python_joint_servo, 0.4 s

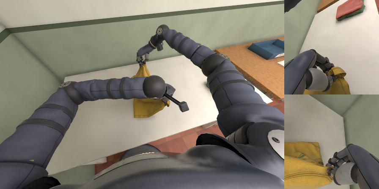R joints 78 31 -72 61 103 -71 -51, 654 -149 171, 0 -1 -100, 26 97 -1, 0, tips 16 49 121, 23 59 126, 4 54 124, -13 51 121, -28 53 109. L joints 72 -2 -83 112 46 -82 55, 337 -189 173, -1 0 -100, -57 82 1, 0, tips 17 -47 121, 21 -62 126, 4 -58 124, -13 -55 121, -28 -56 110. Torso joints 697. Base. Head -13 55. Camera 120 -17 597, 55 -13 -82, -23 -97 0
right.servo_j([1.369, 0.540, -1.262, 1.059, 1.803, -1.232, -0.890])
right.gripper.move(0.000)
right.move_thumb(0.016, 0.049, 0.121)
right.move_index(0.023, 0.059, 0.126)
right.move_middle(0.004, 0.054, 0.124)
right.move_ring(-0.013, 0.051, 0.121)
right.move_little(-0.028, 0.053, 0.109)
left.servo_j([1.262, -0.035, -1.443, 1.961, 0.808, -1.436, 0.953])
left.gripper.move(0.000)
left.move_thumb(0.017, -0.047, 0.121)
left.move_index(0.021, -0.062, 0.126)
left.move_middle(0.004, -0.058, 0.124)
left.move_ring(-0.013, -0.055, 0.121)
left.move_little(-0.028, -0.056, 0.110)
torso.move(0.697)
base.move(0.000, 0.000, 0.000)
head.move(-0.231, 0.967)

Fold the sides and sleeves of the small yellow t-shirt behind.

right.servo_j([1.409, 0.575, -1.249, 1.068, 1.817, -1.275, -0.875])
right.move_thumb(0.017, 0.058, 0.117)
right.move_index(0.020, 0.045, 0.121)
right.move_middle(0.004, 0.052, 0.123)
right.move_little(-0.028, 0.054, 0.109)
left.servo_j([1.360, -0.048, -1.444, 1.951, 0.892, -1.412, 0.983])
left.move_thumb(0.017, -0.057, 0.117)
left.move_index(0.020, -0.047, 0.121)
left.move_middle(0.004, -0.055, 0.123)
